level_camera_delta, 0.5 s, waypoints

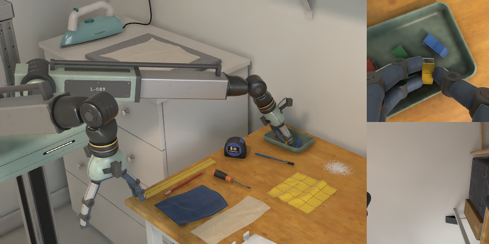R -201 781 1058, 0 100 0, 75 0 66, 126, tips 0 -75 146, 12 74 147, -12 74 147. L 299 1028 1733, 46 88 8, 31 -8 -95, 8, tips 0 13 146, 12 -12 147, -12 -13 147. Camera 1056, -3 48 88, 100 6 0

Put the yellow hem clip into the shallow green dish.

R500500500 L500500500500500500512t500506500i500494500m500494500
